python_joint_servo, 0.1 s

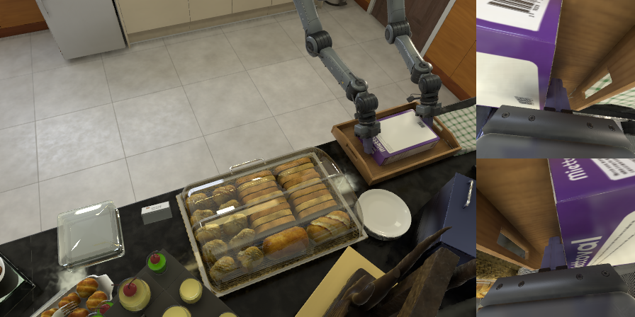R joints 42 -10 -7 45 9 -55 -2, 748 -108 41, 53 6 -85, -9 100 2, 0. L joints 33 3 -14 63 1 -64 17, 718 208 44, 53 6 -85, -10 100 1, 0. Torso joints 499. Base. Camera 1404 -907 1175, -55 18 -82, 28 96 2
right.servo_j([0.726, -0.172, -0.125, 0.792, 0.156, -0.967, -0.041])
right.gripper.move(0.000)
left.servo_j([0.577, 0.052, -0.241, 1.093, 0.016, -1.115, 0.301])
left.gripper.move(0.000)
torso.move(0.499)
base.move(0.000, 0.000, 0.000)

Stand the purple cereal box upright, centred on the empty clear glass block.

right.servo_j([0.719, -0.176, -0.135, 0.825, 0.165, -0.995, -0.042])
left.servo_j([0.587, 0.048, -0.241, 1.101, 0.009, -1.139, 0.297])
